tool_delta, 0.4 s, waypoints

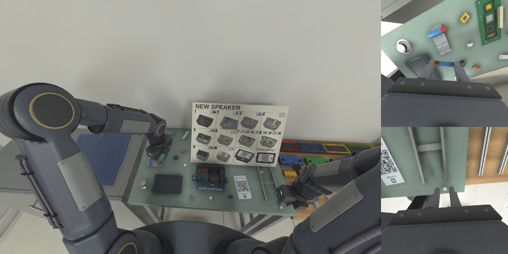R 371 653 193, 0 100 0, 100 0 -7, 23. L -130 622 380, 0 100 0, 53 0 85, 48. Base. Camera 695, 0 73 68, 100 0 0

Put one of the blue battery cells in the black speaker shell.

R500500500 L453509485500500589490 B500500500
